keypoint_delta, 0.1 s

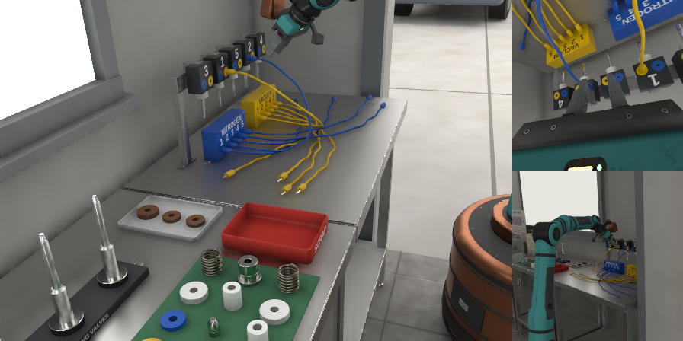R 34 298 1365, -54 75 40, -60 -1 -80, 31. Camera 1349, -2 44 90, 100 6 0

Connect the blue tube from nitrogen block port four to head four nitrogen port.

R552504522529501514515501527
